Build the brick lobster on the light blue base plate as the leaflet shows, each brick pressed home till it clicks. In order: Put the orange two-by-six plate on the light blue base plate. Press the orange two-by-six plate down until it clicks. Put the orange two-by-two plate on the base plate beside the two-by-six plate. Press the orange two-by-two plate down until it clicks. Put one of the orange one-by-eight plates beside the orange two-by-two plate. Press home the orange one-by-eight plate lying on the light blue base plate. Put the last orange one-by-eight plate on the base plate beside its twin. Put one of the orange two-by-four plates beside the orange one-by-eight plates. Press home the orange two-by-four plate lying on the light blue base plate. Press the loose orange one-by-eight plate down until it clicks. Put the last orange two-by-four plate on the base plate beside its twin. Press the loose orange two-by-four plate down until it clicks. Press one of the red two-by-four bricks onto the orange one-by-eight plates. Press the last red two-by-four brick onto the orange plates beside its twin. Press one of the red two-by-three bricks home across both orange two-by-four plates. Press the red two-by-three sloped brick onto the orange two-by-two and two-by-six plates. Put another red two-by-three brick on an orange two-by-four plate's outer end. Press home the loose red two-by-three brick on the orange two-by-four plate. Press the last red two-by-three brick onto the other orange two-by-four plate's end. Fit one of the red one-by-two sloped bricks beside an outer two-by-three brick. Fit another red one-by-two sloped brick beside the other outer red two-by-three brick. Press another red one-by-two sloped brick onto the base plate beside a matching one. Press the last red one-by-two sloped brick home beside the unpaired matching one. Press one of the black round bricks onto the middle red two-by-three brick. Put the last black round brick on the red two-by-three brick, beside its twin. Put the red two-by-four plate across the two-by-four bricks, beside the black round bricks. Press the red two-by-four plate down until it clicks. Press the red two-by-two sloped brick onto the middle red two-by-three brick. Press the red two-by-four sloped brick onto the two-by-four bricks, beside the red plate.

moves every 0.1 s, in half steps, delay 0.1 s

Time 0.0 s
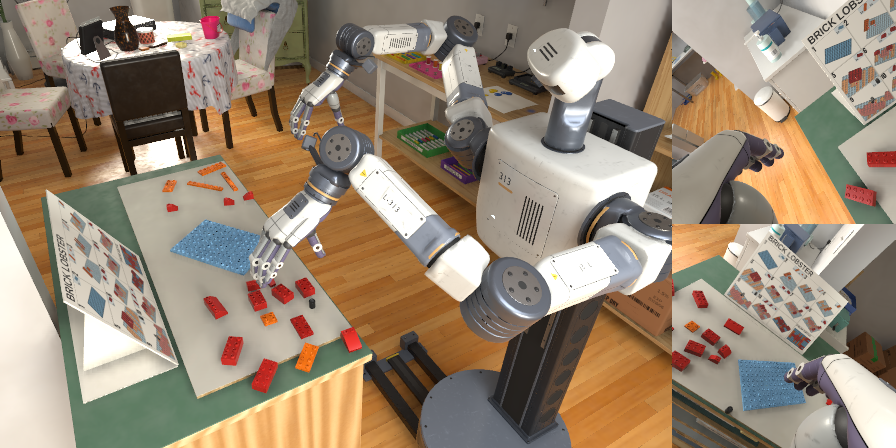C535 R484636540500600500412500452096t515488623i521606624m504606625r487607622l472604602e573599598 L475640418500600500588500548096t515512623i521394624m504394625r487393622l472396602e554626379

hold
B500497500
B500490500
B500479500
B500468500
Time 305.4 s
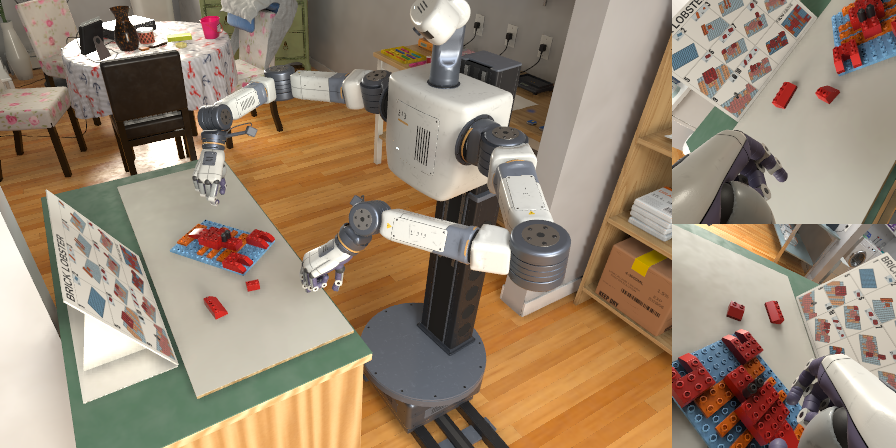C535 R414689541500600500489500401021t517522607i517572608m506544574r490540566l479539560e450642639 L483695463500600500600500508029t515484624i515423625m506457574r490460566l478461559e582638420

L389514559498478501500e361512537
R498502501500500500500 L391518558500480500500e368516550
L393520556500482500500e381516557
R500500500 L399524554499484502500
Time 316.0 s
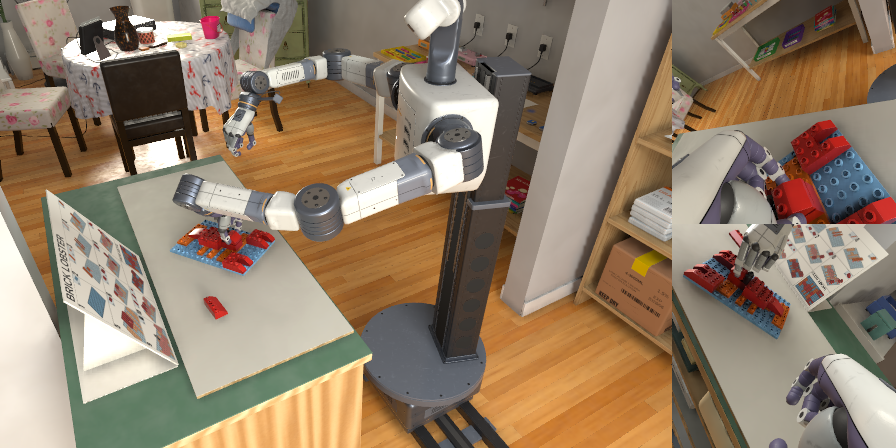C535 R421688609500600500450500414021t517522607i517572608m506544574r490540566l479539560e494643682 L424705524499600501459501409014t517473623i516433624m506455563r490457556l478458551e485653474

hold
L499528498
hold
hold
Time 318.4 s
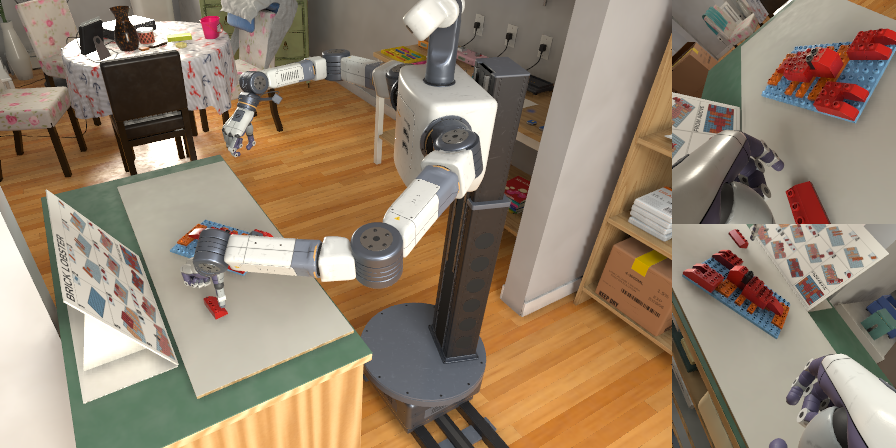C535 R420689609500600500450500414021t517522607i517572608m506544574r490540566l479539560e494643682 L422704468500600501560500420052t515499624i515408626m506456574r490460566l479461559e514651435

hold
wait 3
L501500502
hold
hold
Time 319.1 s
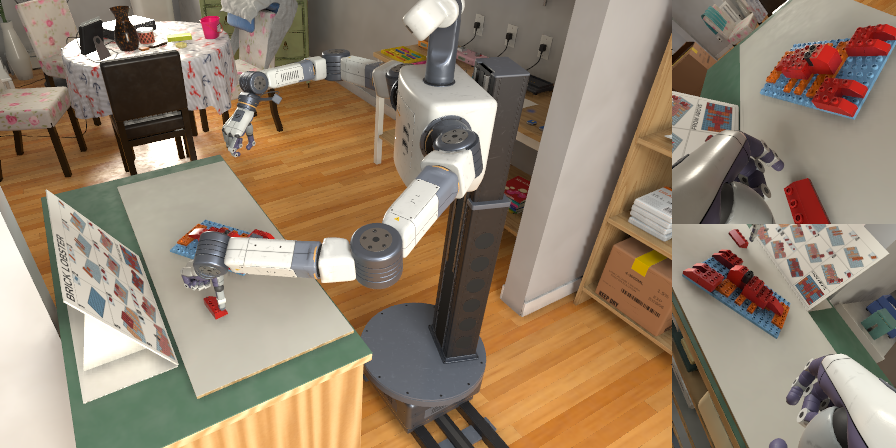C535 R420689609500600500450500414021t517522607i517572608m506544574r490540566l479539560e494643682 L422705468500600500559500420052t515499624i515408626m506456574r490460566l479461559e514651435

hold
L499518496
L498534494
L499540496499500498500e496510507
L498534499
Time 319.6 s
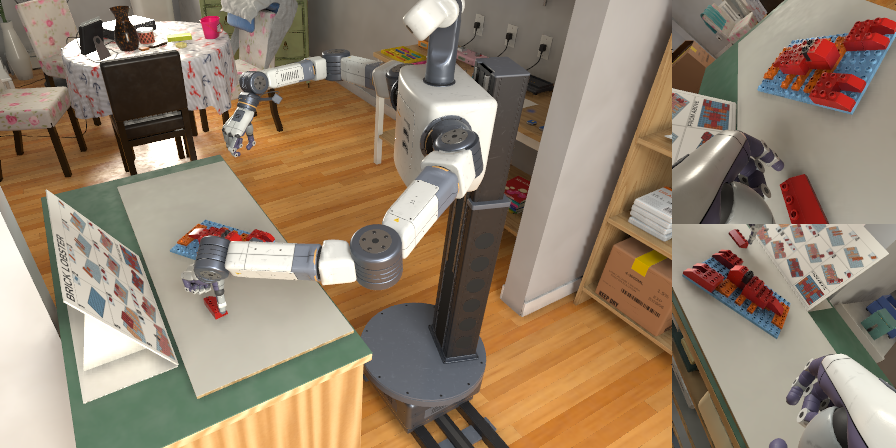C535 R420689609500600500450500414021t517522607i517572608m506544574r490540566l479539560e494643682 L422709467500600500560500420052t515499624i515408626m506456574r490460566l479461559e514652436

L500518500
L500506500
hold
L500500500
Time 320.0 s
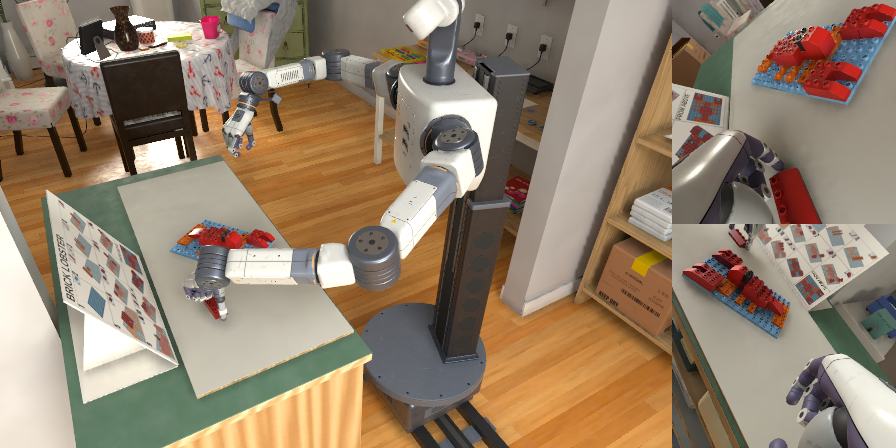C535 R420689609500600500450500414021t517522607i517572608m506544574r490540566l479539560e494643682 L421713467501600500560500420052t515499624i515408626m506456574r490460566l479461559e513654437

Lt500494500i500503499
hold
Lt500494500i500504500
Lt500495500i500507500
Lt500495500
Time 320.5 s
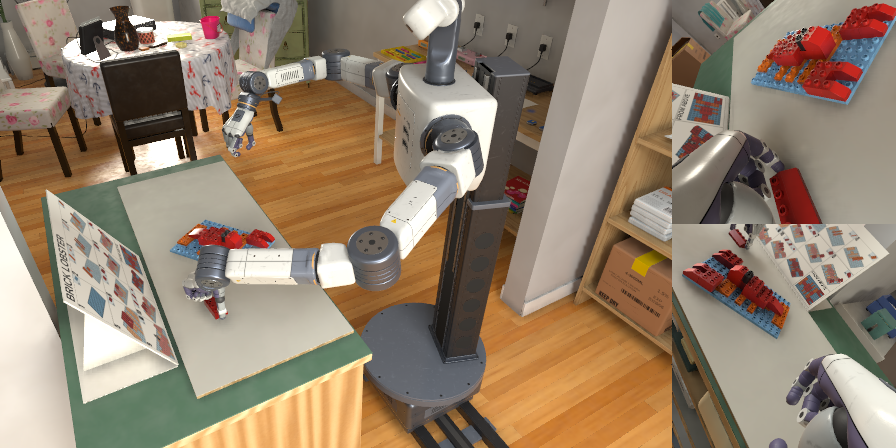C535 R420689609500600500450500414021t517522607i517572608m506544574r490540566l479539560e494643682 L422713467501600500560500420045t515494624i515411625m506456574r490460566l479461559e513654437

Lt500495500i500505500
Lt500496500i500504500
Lt501489500i501511500m500500497r500499498l500499498
Lt501482499i502519499r500500497l501500497
Lt501481498i502519498m500500497r500500497l501500497
L500498500t501480498i501520498m500500497r500500497l501499497
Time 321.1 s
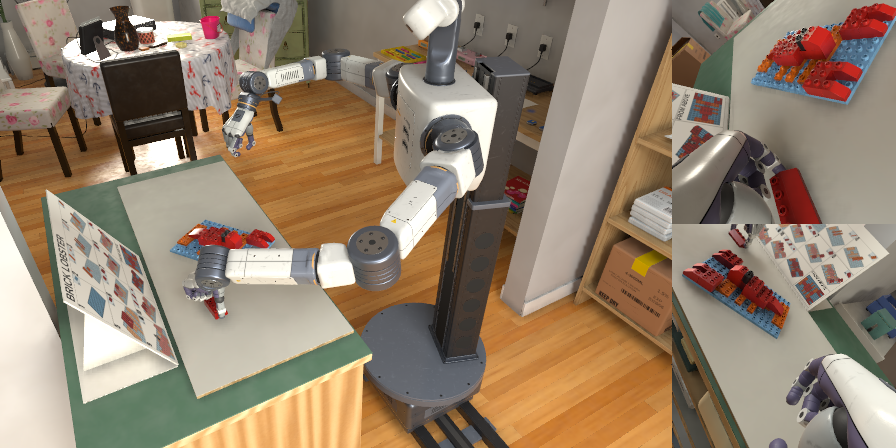C535 R420689609500600500450500414021t517522607i517572608m506544574r490540566l479539560e494643682 L422713467501600500560500420039t515490624i515417625m506456572r490460564l479461558e513654437

L500484500m500500497r500500497l501499498
L500466500m500500497r500500497l500500498
L500462500m500500497r500500497l500500498
L500470500
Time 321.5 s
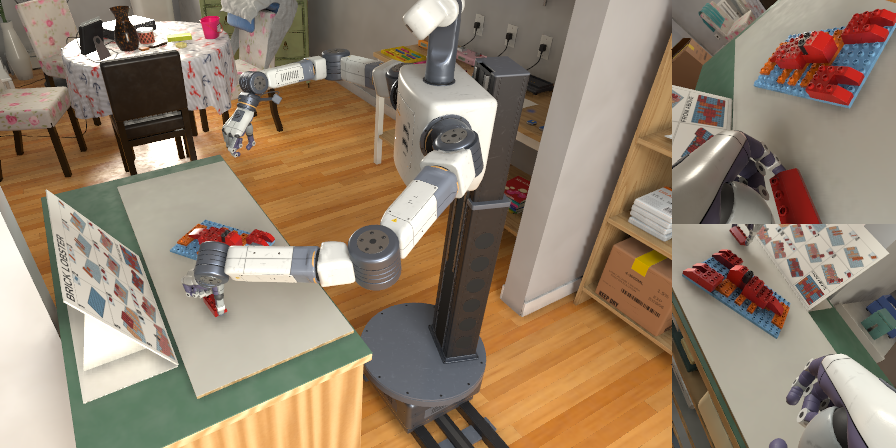C535 R420689609500600500450500414021t517522607i517572608m506544574r490540566l479539560e494643682 L421710467501600500560500420038t515490625i515417626m506456568r490460561l479460554e513652436

L500484500500500500500m500500497r500499497l500499498
hold
hold
L497486511500490500500m500499498r500499499l500499499
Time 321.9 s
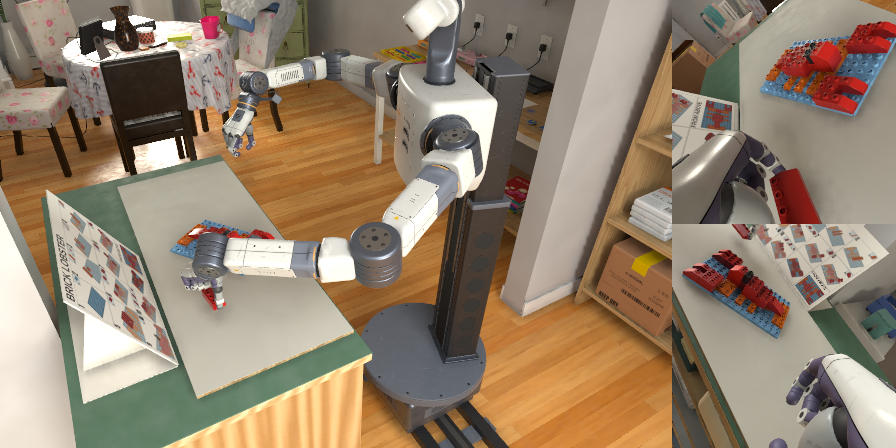C535 R420689609500600500450500414021t517522607i517572608m506544574r490540566l479539560e494643682 L422706467500600500560500420038t515490625i515417626m506456565r490459557l478459552e513651435

L494472522500476500500
L490468540498458501500
L486474556498442501500r500499499e504464491
L485480566500434500500e492466500
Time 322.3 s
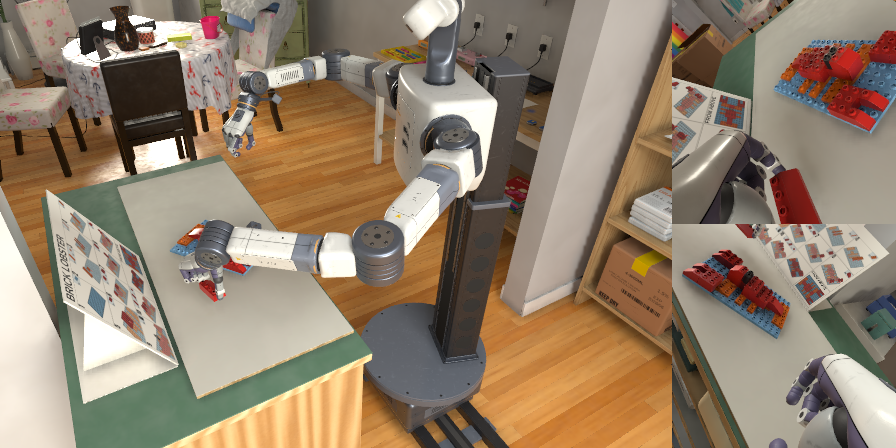C535 R420689609500600500450500414021t517522607i517572608m506544574r490540566l479539560e494643682 L420701471501600499573499431039t515490625i515417626m506455563r490458556l478458551e515648434

L483484569500432500500e482486511
L481488569500430500500e466502526
L481490569500426500500
L480492572501426502500
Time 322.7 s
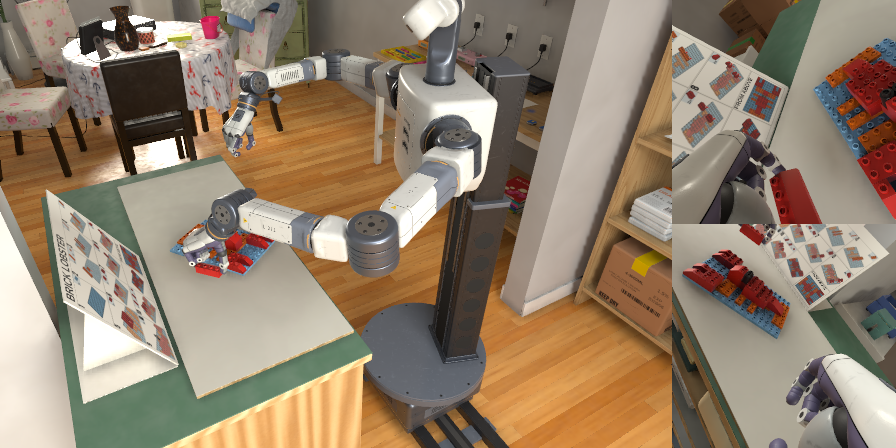C535 R420689609500600500450500414021t517522607i517572608m506544574r490540566l479539560e493643682 L417698485501600499596499473039t515490625i515417626m506455563r490458556l478458551e510644436

L479494574501426502500
L479496576500424500500
L479498576498424501500
L480502578498424499500e426500609
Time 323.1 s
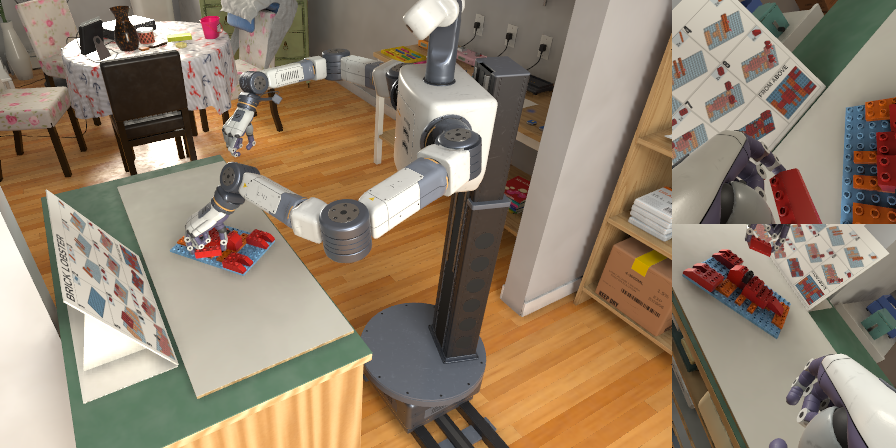C535 R420689609500600500450500414021t517522607i517572608m506544574r490540566l479539560e493643682 L413696501500600500596499527039t515490625i515417626m506455563r490458556l478458551e497645449

L480504580499426498500e429494623
L480504578499428498500e440492630
L478506580499430498500e450498644
L482512573498442499500
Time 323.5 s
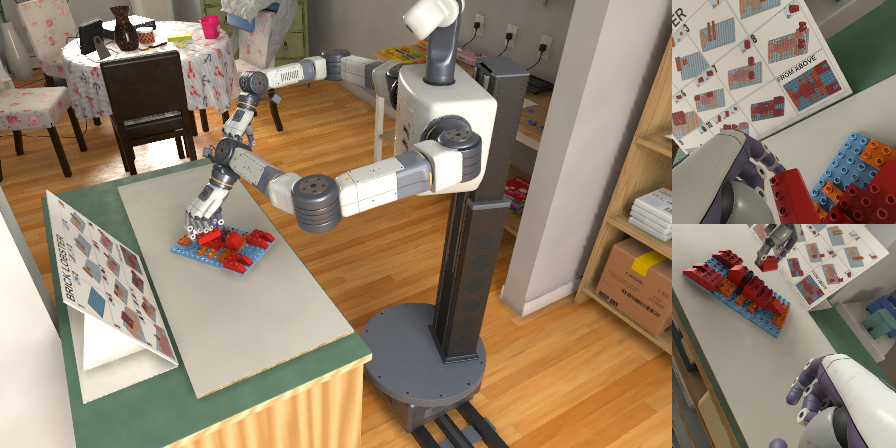C535 R420689609500600500450500414021t517522607i517572608m506544574r490540566l479539560e493643682 L409697518501600501569499573039t515490625i515417626m506455563r490458556l478458551e483645474

L488516561498460501500
L492518539500478500500
L495520520
L498516507
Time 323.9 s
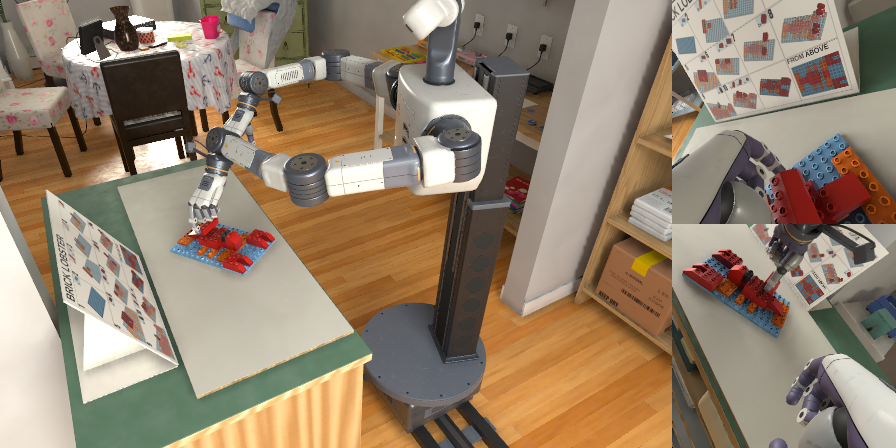C535 R420689609500600500450500414021t517522607i517572608m506544574r490540566l479539560e493643682 L406699531501600500542499591039t515490625i515417626m506455563r490458556l478458551e478646498

hold
hold
hold
L502504501499500502500
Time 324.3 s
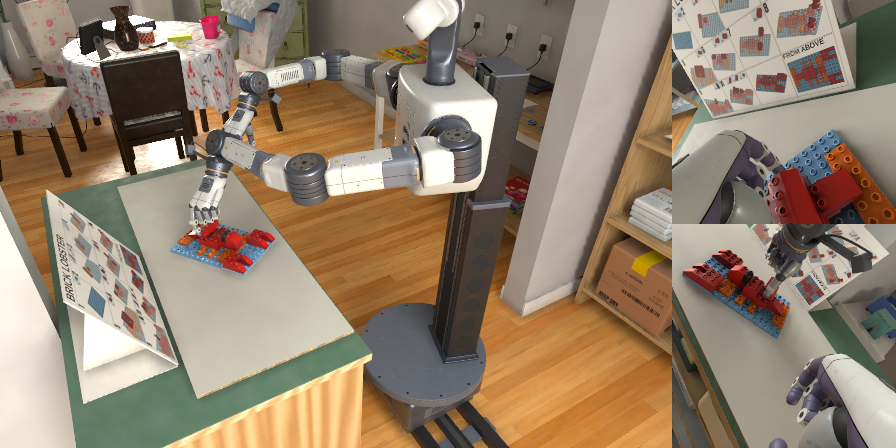C535 R420689609500600500450500414021t517522607i517572608m506544574r490540566l479539560e493643682 L405701532501600500542499591039t515490625i515417626m506455563r490458556l478458551e478647500

L504510501497500505500
hold
L500504500
L502502499
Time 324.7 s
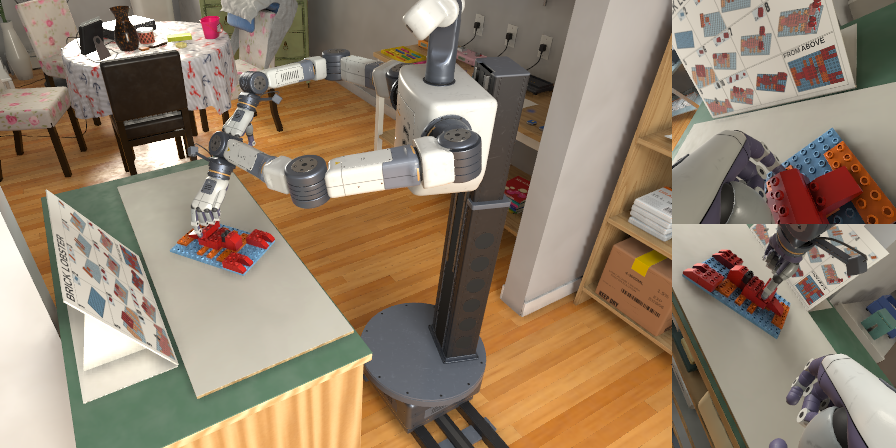C535 R420689609500600500450500414021t517522607i517572608m506544574r490540566l479539560e494643682 L406703532499600499542501591039t515490625i515417626m506455563r490458556l478458551e479648499

L504504499
hold
L500504500
L500506500
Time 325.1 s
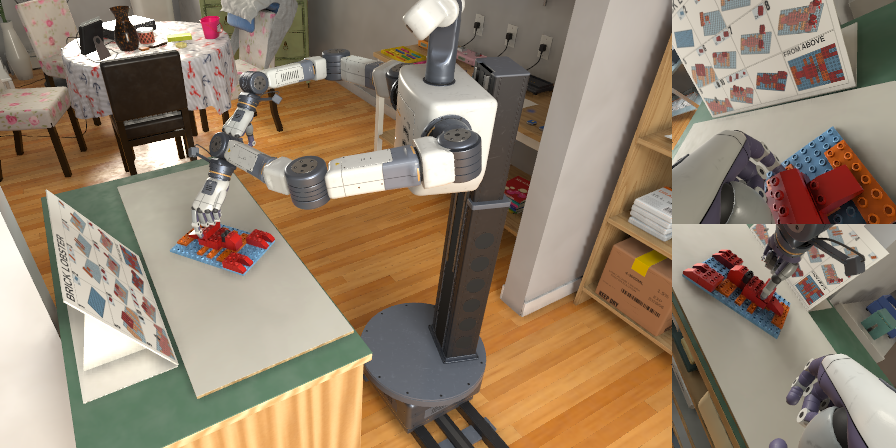C535 R420689609500600500450500414021t517522607i517572608m506544574r490540566l479539560e494643682 L406703531499600499542501591039t515490625i515417626m506455563r490458556l478458551e479649498

L500506500
hold
hold
L500504500
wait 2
L500514500t502471495i503528495
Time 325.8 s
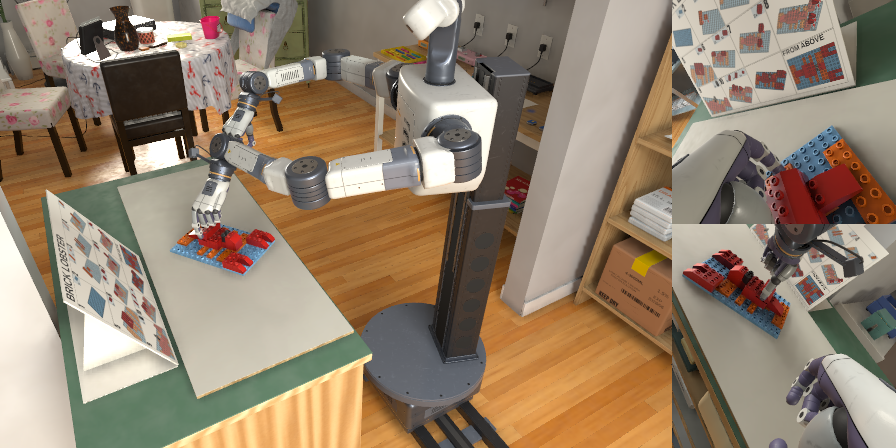C535 R420689609500600500450500414021t517522607i517572608m506544574r490540566l479539560e494643682 L406704532499600499542501591039t515490625i515417626m506455563r490458556l478458551e479649499

L500524500t502466493i503533493
L500532500t503465492i504534492r499499500
L499542498
L499552498
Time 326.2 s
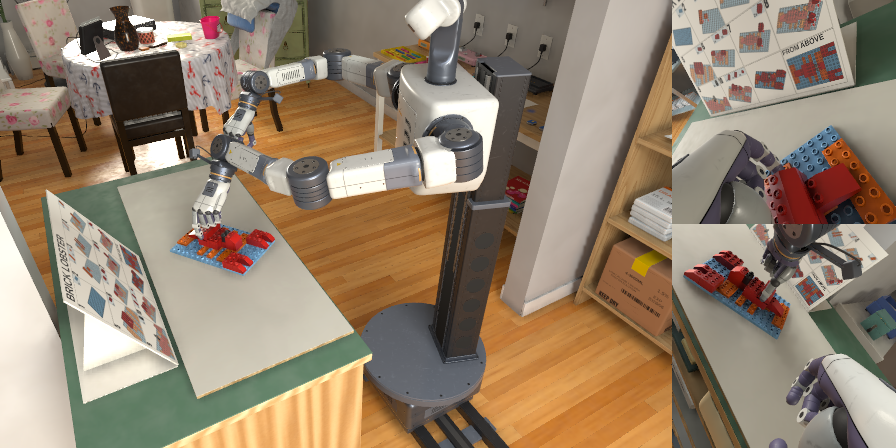C535 R421688609500600500450500414021t517522607i517572608m506544574r490540566l479539560e494643682 L406705532498600499542502591038t515489624i515417625m506455563r490457556l478458551e479650499

L499556498
L498542499501502498500
L500536500505502497500t502472495i502528495
Lt502478497i502522497m500500501
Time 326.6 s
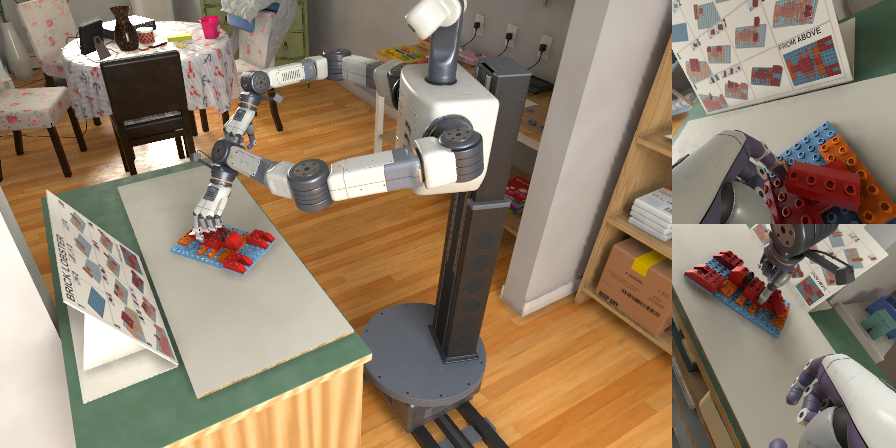C535 R421688609499600500450500414021t517522607i517572608m506544574r490540566l479539560e494643682 L406708531497600500542501591036t515488624i515419625m506455563r490457556l478458551e479652499

Lt501484499i501517499m500500502r500501501l501500501
L500536500t501489500i501511500m500501503r500501502l501501502
Lt501493500i501507500m500501504r500501503l501501503
Lt501491500i501510500r500501504l500501503
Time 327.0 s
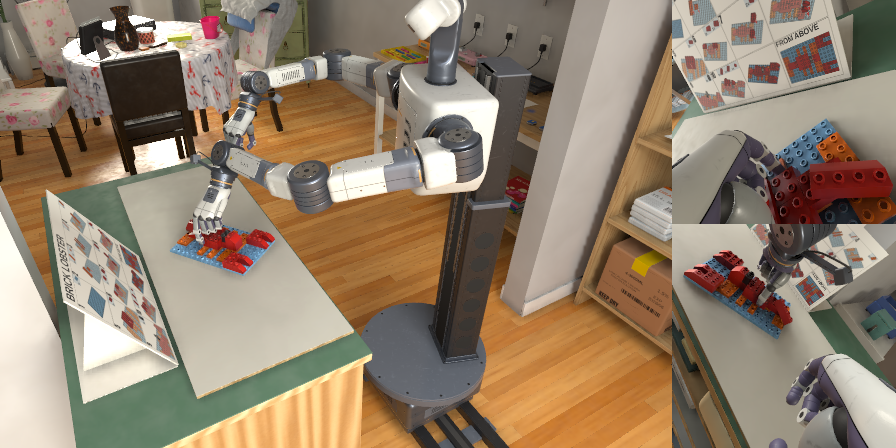C535 R420688609500600500450500414021t517522607i517572608m506544574r490540566l479539560e494643682 L406710531498600501542500591039t514490624i514417625m506456565r490458558l479459552e479652499

Lt502490500i502511500m500500502
L501524502498500501500t502488499i502512499
L501528502494500502500t501487499i501513499m500500501
L501530502t501486499i501514499
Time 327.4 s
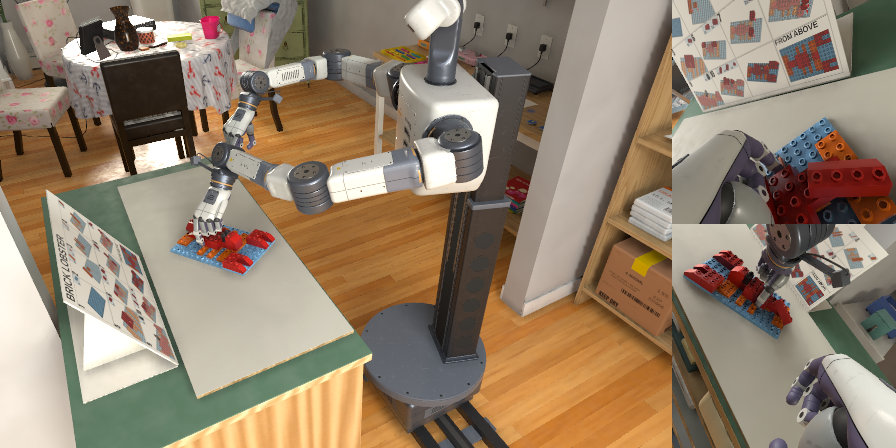C535 R421688609500600500450500414021t517522607i517572608m506544574r490540566l479539560e494643682 L406710531498600500542501591039t514490624i515417625m506456568r490459561l478460555e479653499

L501530502496500499500t502484499i502516499
Lt502483499i502517498m500500499r500500499
Lt502482499i502518498
Lt502481499i502519498l501500499
Lt502480499i502520498m500500499
Lt502479498i502522497r500499499
Lt502481498i502519498
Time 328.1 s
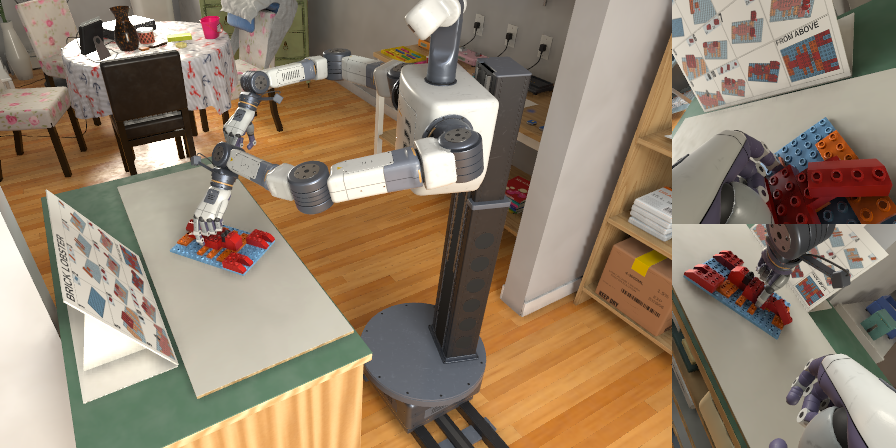C535 R421688609500600500450500414021t517522607i517572608m506544574r490540566l479539560e494643682 L406710531498600500542501591038t514490624i515417625m506456567r490458560l479460554e479653500

L500518500t501492500i501508500r500500499
L500504500t500501500i500499500m500500501r500501501e497492503
L498500501t500503500i500497500
L498498501t500505500i500495500
L501490502t501506500i500494500m500500502r500500502l500500502
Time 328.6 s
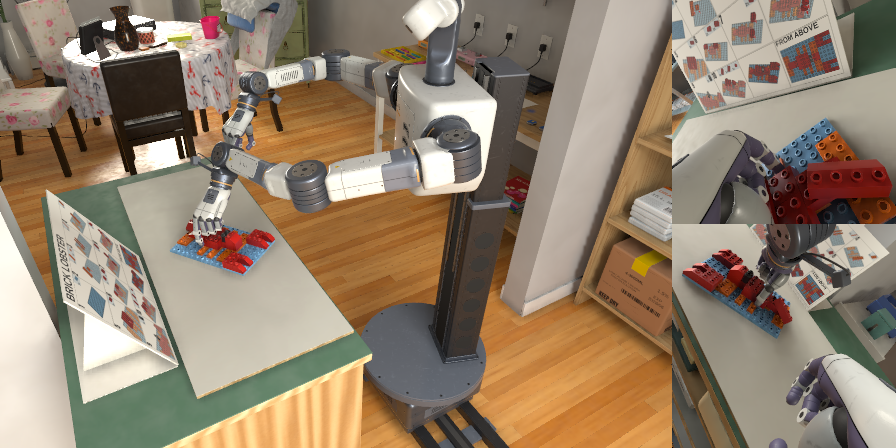C535 R420689609500600500450500414021t517522607i517572608m506544574r490540566l479539560e494643682 L406710531498600499542502591042t514492624i515414625m506456568r490459560l479460554e479652499

L500478500i500496500m500500504l500501504
L500466500498500501500m500500505r500500503l500501504
L500460500t500500501
L500464500m500500502r500500502l500500502
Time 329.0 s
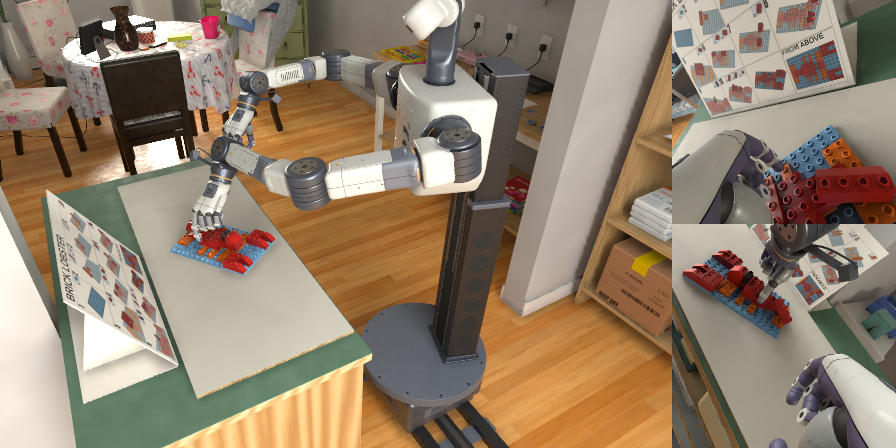C535 R420689609500600500450500414021t517522607i517572608m506544574r490540566l479539560e494643682 L406705531498600497542503591049t515498624i515410625m506456572r490459563l478461558e479650499

L500474500m500500501r500500502
L500486500m500500501
Lr500501501
hold
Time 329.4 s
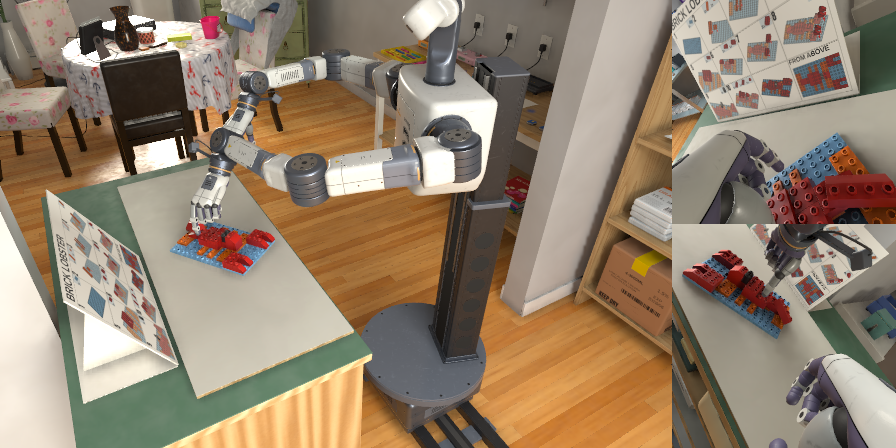C535 R420689609500600500450500414021t517522607i517572608m506544574r490540566l479539560e494643682 L406700531498600497542503591049t515497625i515410625m506456574r490459565l478461559e478647498

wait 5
Lt500493500i500510500
Lt500490500i500512500
Lt500491500i500512500
Lt500491499i500512500
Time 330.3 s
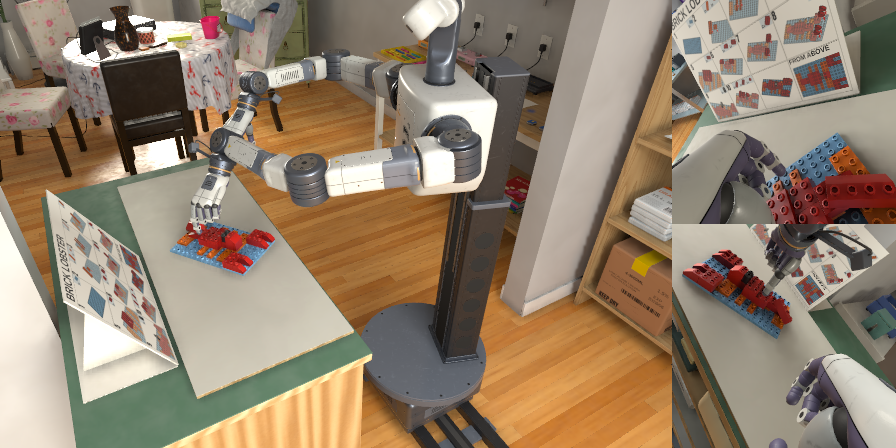C535 R420689609500600500450500414021t517522607i517572608m506544574r490540566l479539560e494643682 L406700531498600497542503591039t515491625i515418625m506456574r490460566l478461559e478647498

Lt500491500i500512500
Lt500491500i500512500
Lt500490500i500512500
Lt501489500i501511500
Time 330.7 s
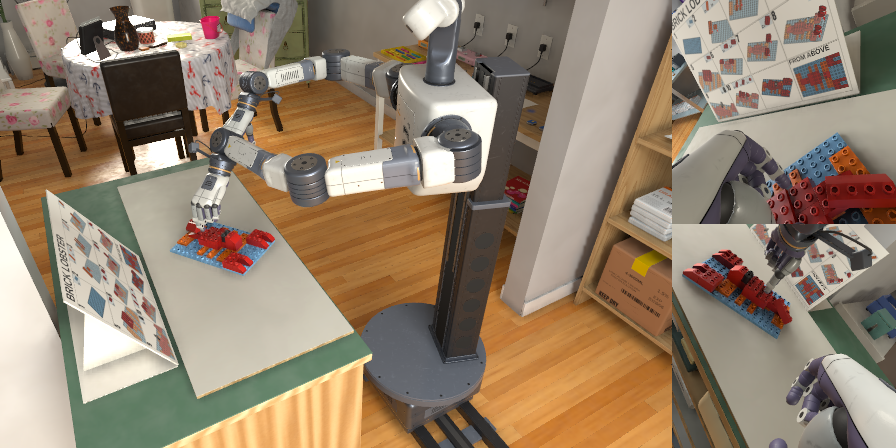C535 R420689609500600500450500414021t517522607i517572608m506544574r490540566l479539560e494643682 L406700531498600497542503591020t515480625i515433626m506456574r490460566l478461559e478647498

Lt500489500i501506500
hold
Lt501490497i502511496m500500499r500500499l501500499
Lt500497499i500502499m500500501r500500501l501500500
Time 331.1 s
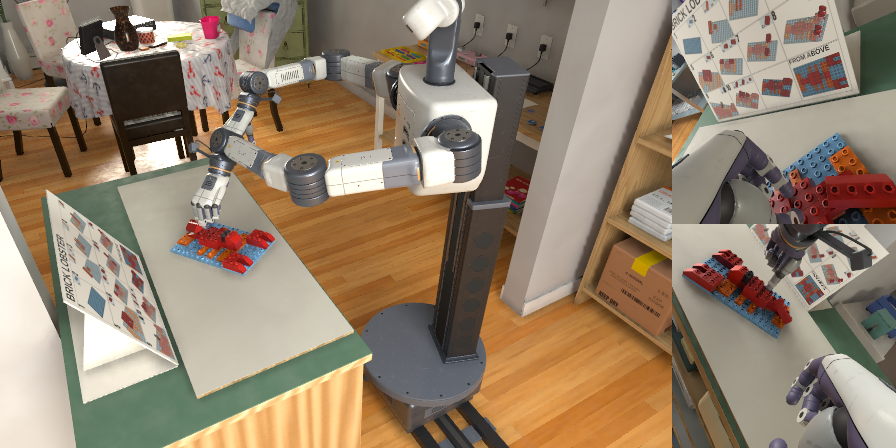C535 R420689609500600500450500414021t517522607i517572608m506544574r490540566l479539560e494643682 L406700531498600497542503591003t515468625i516442626m506456574r490460566l478461559e478647498

Lt501490497i501509497m500500499r500500499l500500499
Lt501484494i502514494m500500497r500500497l500500497
Lt499503502i499495502m500500501r500500501l500500501
Lt500502501i500497501m500500501r500500501l500500501
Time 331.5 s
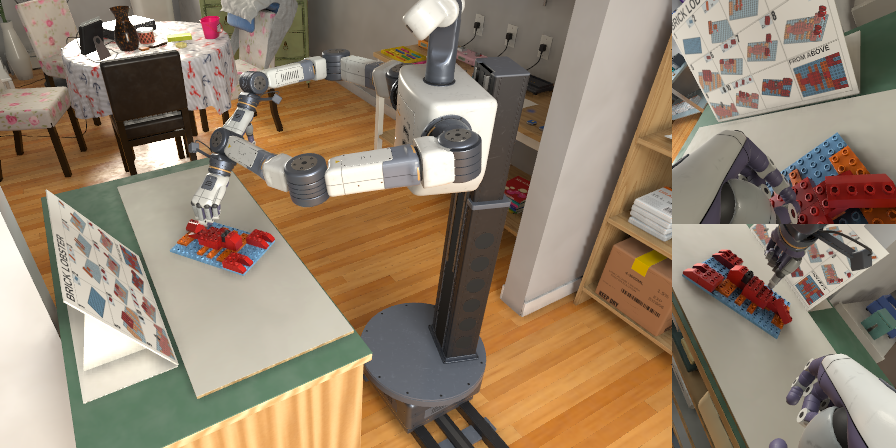C535 R420689609500600500450500414021t517522607i517572608m506544574r490540566l479539560e494643682 L406700531498600497542503591000t516460623i517450623m506456573r490460564l479461558e478647498

Lt500503502i499494502m500500502r500500502l500500502
L501500498
hold
hold
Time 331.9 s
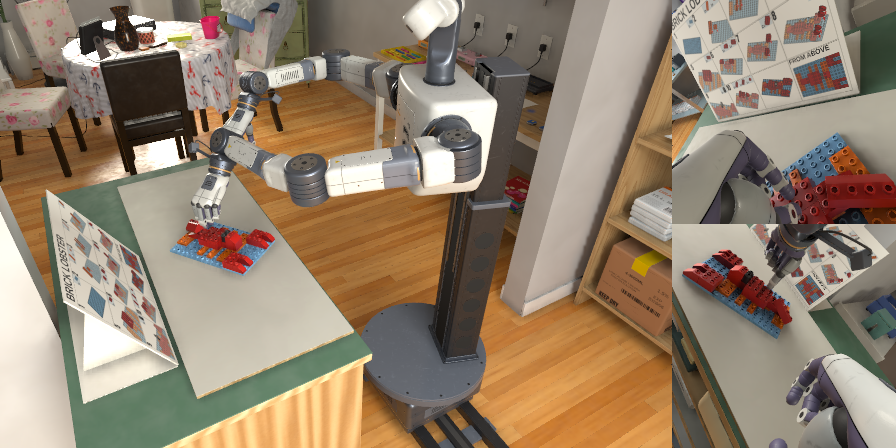C535 R420689609500600500450500414021t517522607i517572608m506544574r490540566l479539560e494643682 L406700531498600497542503591000t515463625i516444625m506456574r490460566l478461559e478647498

L502498499
L502498499502500499500
L502498499
hold
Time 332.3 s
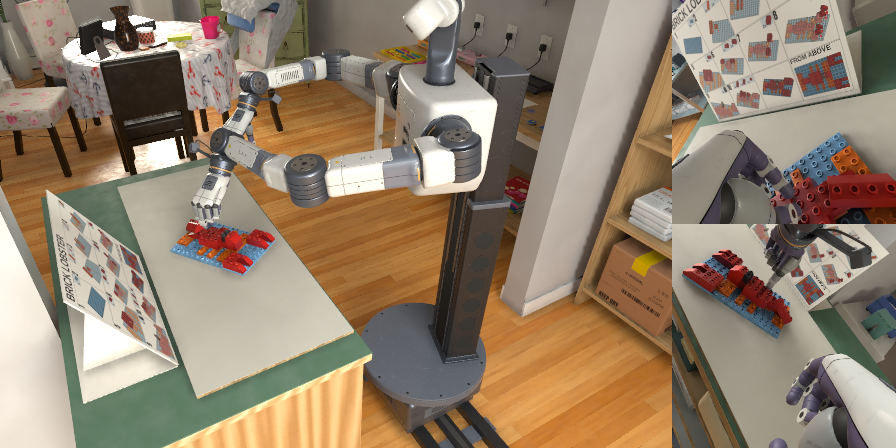C535 R420689609500600500450500414021t517522607i517572608m506544574r490540566l479539560e494643682 L407700531498600498542503591000t515464625i516443626m506456574r490460566l478461560e478647497

L502498499501500498500
hold
L502498499
L502498499
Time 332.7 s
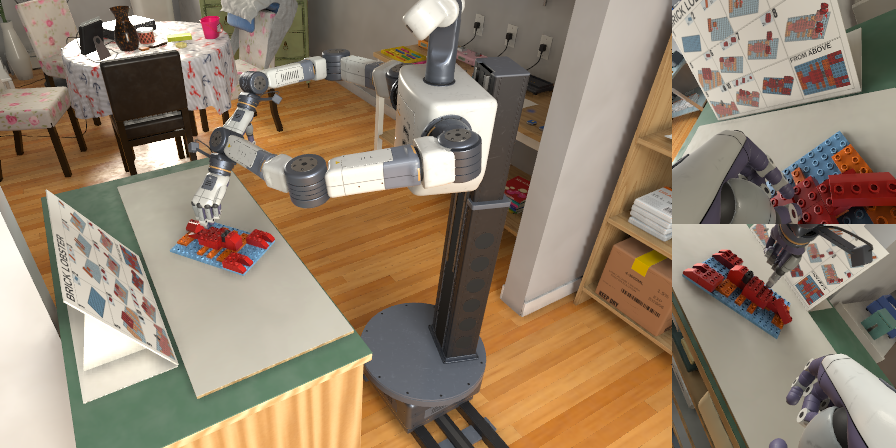C535 R420689609500600500450500414021t517522607i517572608m506544574r490540566l479539560e494643682 L407699531499600499542502591000t515463625i516443626m506456574r490460566l478461560e478647497

L502498499502500499500
hold
hold
L502500499
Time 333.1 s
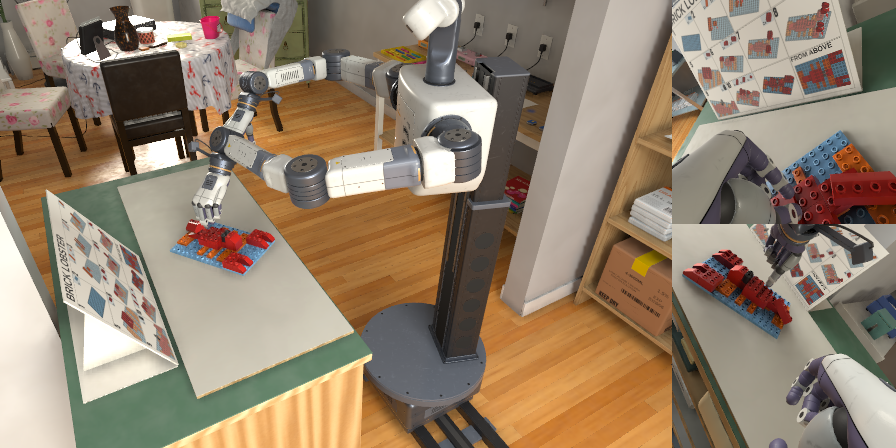C535 R420689609500600500450500414021t517522607i517572608m506544574r490540566l479539560e494643682 L407699531499600500542501591000t515463625i516443626m506456574r490460566l478461560e478647496

hold
L501498498
hold
hold
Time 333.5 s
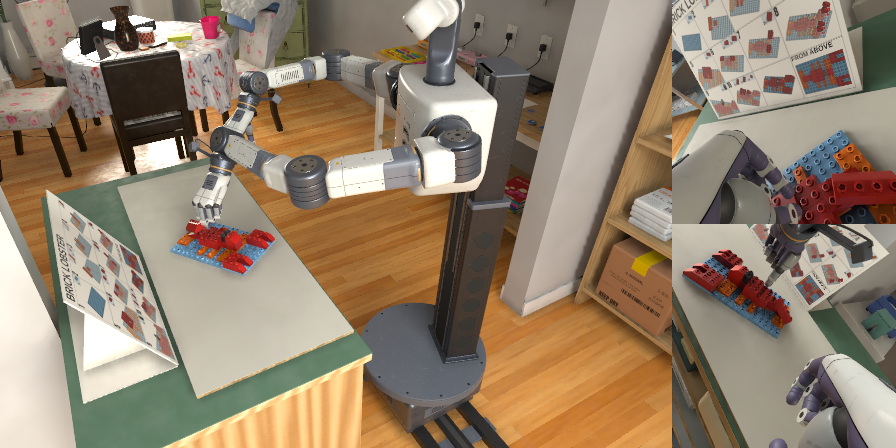C535 R420689609500600500450500414021t517522607i517572608m506544574r490540566l479539560e494643682 L408699530499600500542501591000t515463625i516443626m506456574r490460566l478461560e478647496

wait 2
L500502500
L500508500
L500514500
L500516500
L500516500
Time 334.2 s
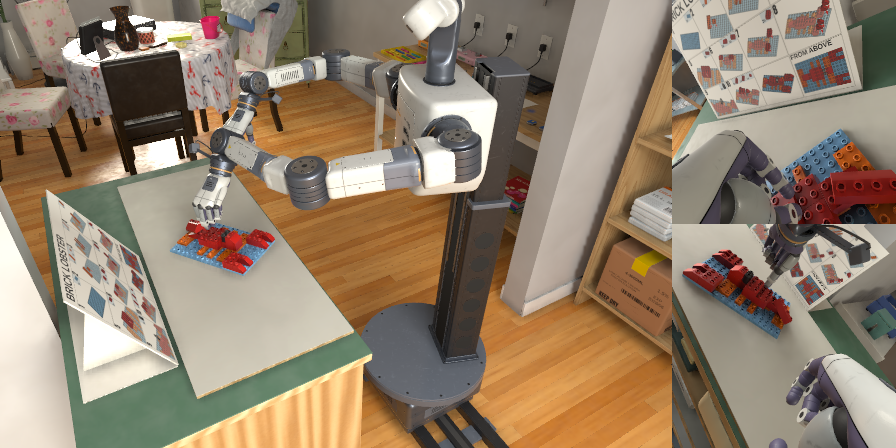C535 R420689609500600500450500414021t517522607i517572608m506544574r490540566l479539560e494643682 L408700530499600500542501591000t515463625i516443626m506456574r490460566l478461560e479648496

L500516500
L500514500
L500512500
L500510500501500498500
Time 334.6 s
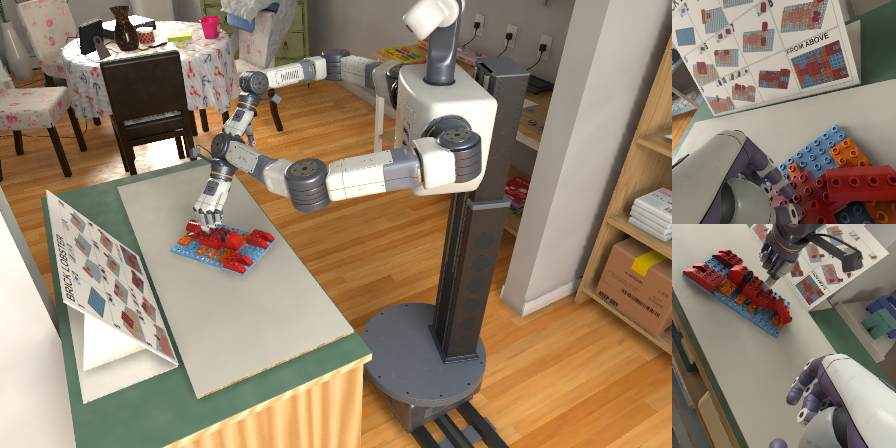C535 R420689609500600500450500414021t517522607i517572608m506544574r490540566l479539560e494643682 L408704530499600500542501591000t515463625i516443626m506456574r490460566l478461560e479649496

L500506500503500497500
L500498500504500499500
L500488500500500500500
L500478500496500501500
